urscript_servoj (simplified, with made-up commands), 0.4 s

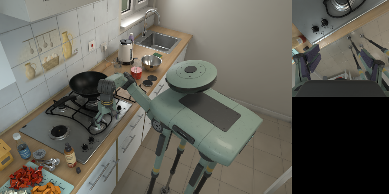R joints -3 113 -52 108 -53 115 -44, 379 315 1110, -1 1 -100, -15 -99 0, 106. Torso joints 606. Base. Camera -252 750 1934, 50 -59 -63, -70 -71 10
servoj([-0.0489, 1.9637, -0.9025, 1.8782, -0.9276, 2.0046, -0.7704])
rq_move(30)
set_torso([0.606])
set_base([0.000, 0.000, 0.0000])

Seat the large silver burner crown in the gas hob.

servoj([0.2658, 1.9473, -0.9207, 1.9477, -0.9307, 1.9642, -0.9755])
set_base([0.000, 0.000, -0.0001])
